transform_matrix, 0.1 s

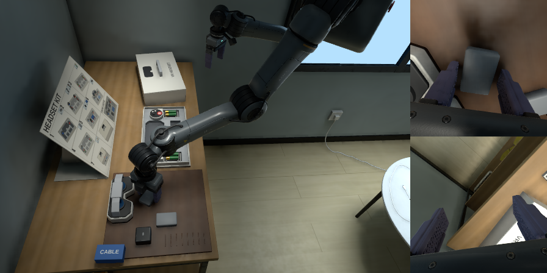R 463 11 200, 0 0 -100, 0 100 0, 94. L 306 655 34, -1 0 -100, -99 -15 1, 58. Base. Camera -76 994 882, 33 -60 -73, -83 -55 8
right matrix: -1.000 0.000 0.000 0.463 0.000 1.000 0.000 0.011 0.000 0.000 -1.000 0.200; gripper: 0.094
left matrix: 0.147 -0.989 -0.005 0.306 -0.989 -0.147 -0.002 0.655 0.001 0.006 -1.000 0.034; gripper: 0.058
base: 0.000 0.000 0.000

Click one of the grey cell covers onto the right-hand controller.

right matrix: -1.000 0.001 0.000 0.463 0.001 1.000 0.000 0.011 0.000 0.000 -1.000 0.200
left matrix: 0.144 -0.990 0.003 0.306 -0.990 -0.144 -0.003 0.655 0.003 -0.003 -1.000 0.029; gripper: 0.018
